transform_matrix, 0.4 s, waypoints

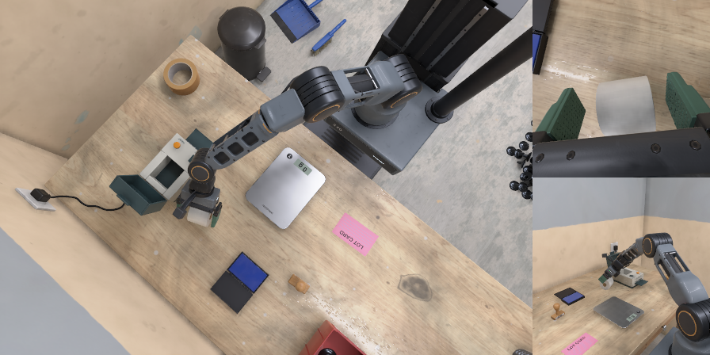R 688 -191 958, 62 25 -75, 37 -93 0, 94. Camera 605 3 1967, -13 -11 -99, -65 76 0
matrix: 0.693 0.374 0.616 0.688 0.278 -0.927 0.250 -0.191 0.665 -0.003 -0.747 0.958; gripper: 0.094

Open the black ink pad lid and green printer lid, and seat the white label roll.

matrix: 0.693 0.374 0.616 0.688 0.278 -0.927 0.250 -0.191 0.665 -0.002 -0.747 0.958; gripper: 0.049
